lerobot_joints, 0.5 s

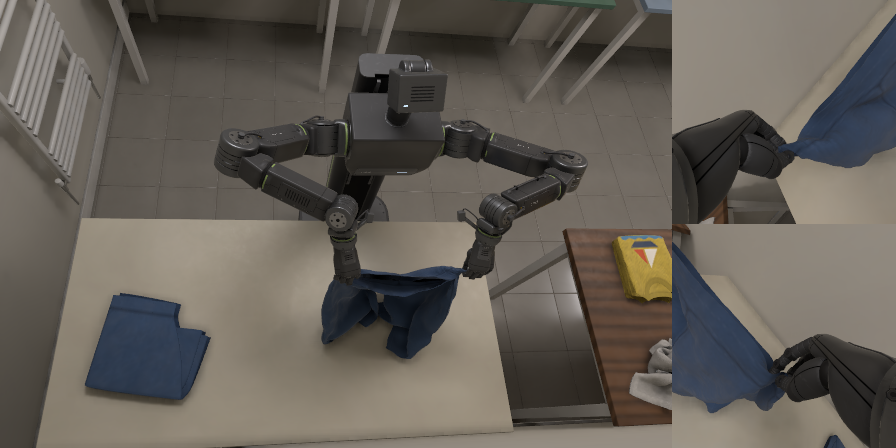R joints 139 52 -118 122 -90 64 -123, 473 -160 313, 0 0 -100, 98 21 0, 0, tips 13 42 101, 25 46 105, 3 48 105, -11 42 102, -24 43 92. L joints 121 57 -97 122 84 -76 56, 472 167 312, 0 1 -100, -98 21 0, 0, tips 16 -41 101, 14 -53 106, 4 -42 103, -10 -42 102, -23 -44 92. Torso joints 685. Base. Camera 827 -359 1445, -40 14 -91, 7 99 12
{"right_j1.pos": 139.0, "right_j2.pos": 52.4, "right_j3.pos": -118.0, "right_j4.pos": 122.1, "right_j5.pos": -90.0, "right_j6.pos": 63.8, "right_j7.pos": -122.6, "right_grip.pos": 0, "right_thumb_x.pos": 13.5, "right_thumb_y.pos": 42.0, "right_thumb_z.pos": 101.0, "right_index_x.pos": 25.1, "right_index_y.pos": 45.6, "right_index_z.pos": 104.7, "right_middle_x.pos": 2.7, "right_middle_y.pos": 47.8, "right_middle_z.pos": 104.9, "right_ring_x.pos": -10.8, "right_ring_y.pos": 42.3, "right_ring_z.pos": 101.7, "right_little_x.pos": -23.5, "right_little_y.pos": 43.2, "right_little_z.pos": 91.9, "left_j1.pos": 120.9, "left_j2.pos": 56.7, "left_j3.pos": -96.6, "left_j4.pos": 122.4, "left_j5.pos": 84.2, "left_j6.pos": -75.8, "left_j7.pos": 56.2, "left_grip.pos": 0, "left_thumb_x.pos": 15.7, "left_thumb_y.pos": -41.4, "left_thumb_z.pos": 100.8, "left_index_x.pos": 13.7, "left_index_y.pos": -53.3, "left_index_z.pos": 105.9, "left_middle_x.pos": 4.0, "left_middle_y.pos": -42.4, "left_middle_z.pos": 103.3, "left_ring_x.pos": -10.3, "left_ring_y.pos": -42.4, "left_ring_z.pos": 102.3, "left_little_x.pos": -23.5, "left_little_y.pos": -44.1, "left_little_z.pos": 92.1, "t1.pos": 684.8, "forward.pos": 0.0, "left.pos": 0.0, "turn_left.pos": 0.0}

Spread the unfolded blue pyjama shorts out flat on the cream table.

{"right_j1.pos": 139.5, "right_j2.pos": 52.2, "right_j3.pos": -117.3, "right_j4.pos": 121.3, "right_j5.pos": -88.8, "right_j6.pos": 64.6, "right_j7.pos": -123.4, "right_grip.pos": 0, "right_thumb_x.pos": 16.8, "right_thumb_y.pos": 63.2, "right_thumb_z.pos": 87.2, "right_index_x.pos": 16.3, "right_index_y.pos": 31.1, "right_index_z.pos": 97.8, "right_middle_x.pos": 4.0, "right_middle_y.pos": 39.3, "right_middle_z.pos": 100.5, "right_ring_x.pos": -10.8, "right_ring_y.pos": 41.3, "right_ring_z.pos": 101.7, "right_little_x.pos": -23.4, "right_little_y.pos": 43.1, "right_little_z.pos": 91.9, "left_j1.pos": 121.1, "left_j2.pos": 56.4, "left_j3.pos": -95.7, "left_j4.pos": 121.5, "left_j5.pos": 85.1, "left_j6.pos": -76.7, "left_j7.pos": 55.5, "left_grip.pos": 0, "left_thumb_x.pos": 16.7, "left_thumb_y.pos": -61.7, "left_thumb_z.pos": 88.7, "left_index_x.pos": 17.0, "left_index_y.pos": -31.2, "left_index_z.pos": 96.8, "left_middle_x.pos": 4.3, "left_middle_y.pos": -37.3, "left_middle_z.pos": 100.7, "left_ring_x.pos": -10.3, "left_ring_y.pos": -43.0, "left_ring_z.pos": 102.3, "left_little_x.pos": -23.3, "left_little_y.pos": -44.9, "left_little_z.pos": 92.2, "t1.pos": 739.5, "forward.pos": 0.0, "left.pos": 0.0, "turn_left.pos": 0.0}
